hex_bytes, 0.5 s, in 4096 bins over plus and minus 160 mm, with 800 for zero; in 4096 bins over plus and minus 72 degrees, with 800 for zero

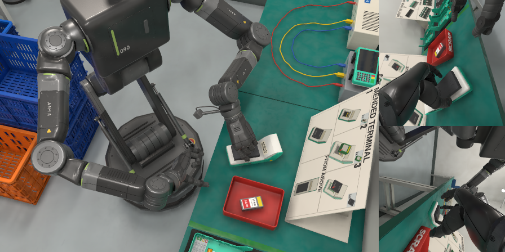R -3 1067 520, 80 58 15, -18 -1 98, 90, tips 15 -6 124, 24 100 125, 6 99 125, -10 40 66, -21 39 59. L 143 1091 605, 36 93 5, -17 1 99, 42, tips 15 -8 124, 15 -85 125, 6 -44 74, -10 -40 66, -21 -39 60. Base. Camera 1140, -3 84 54, 100 4 0

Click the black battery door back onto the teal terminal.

8008008008008008000D080080080080080080080080080080080080080080080081A805835800800800A2A8017C18007F6848800800800800800800800800800800800800800
